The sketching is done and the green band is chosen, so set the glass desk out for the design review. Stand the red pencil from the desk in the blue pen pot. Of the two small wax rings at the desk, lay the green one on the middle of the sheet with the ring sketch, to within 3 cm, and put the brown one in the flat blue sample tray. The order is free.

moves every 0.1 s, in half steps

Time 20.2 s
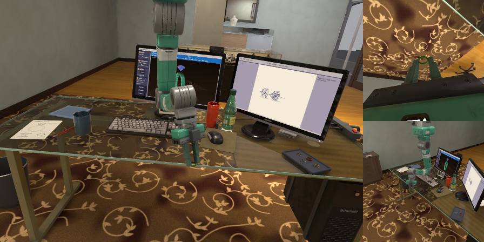C524 R513612416520594472582499557026e486584513

R381500460498542501500e502502493
R378500466500542500500e500502490
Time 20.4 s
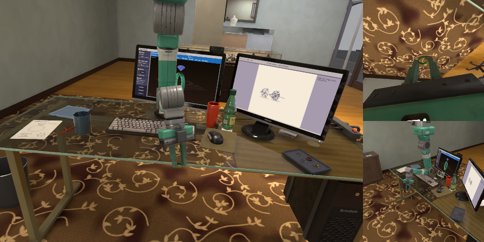C524 R501612412516594469589499545026e487585512

R377500471500540500500e501502489
R377502478498540501500e505504486
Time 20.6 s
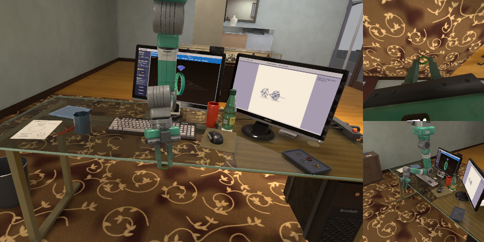C524 R489612410512594467595499532026e487585511

R377502484498540501500e505504486
R374502491498540501500e504504482
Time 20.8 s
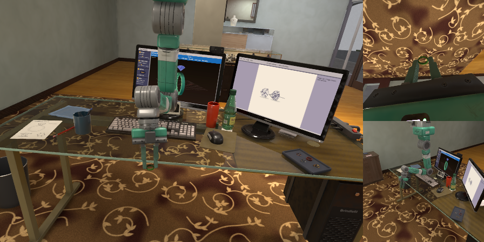C524 R477612408508594466598499519026e487585510

R375500495500538500500e501502479
R374502504501538502500e499504478
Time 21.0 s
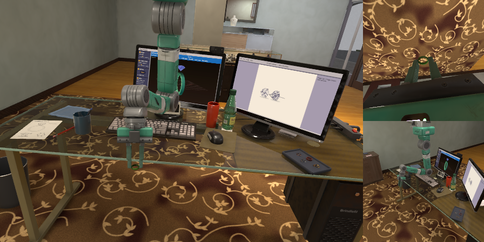C524 R465613408503594465600499506026e487585508

R373502509500536503500
R375502515498536501500
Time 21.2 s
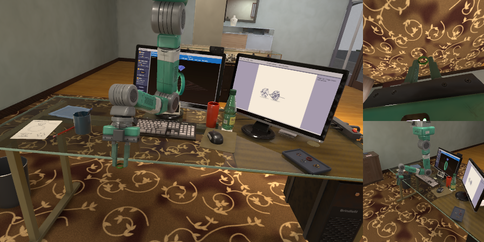C524 R452613409498594465600499494026e487586505

R379502520500536500500
R378502526500536500500
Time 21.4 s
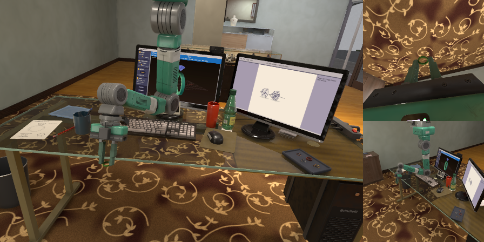C524 R440613412495594465598499482026e487586503

R378502531501534502500
R381502539500532503500
